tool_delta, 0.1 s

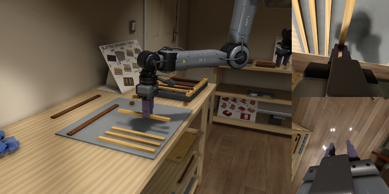R 857 325 1601, 9 94 34, 96 -18 22, 40. L 9 389 931, -1 100 0, 42 1 91, 16. Base. Camera 469, 0 32 95, 100 0 0

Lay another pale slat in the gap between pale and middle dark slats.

R500500500 L502539482500500500495
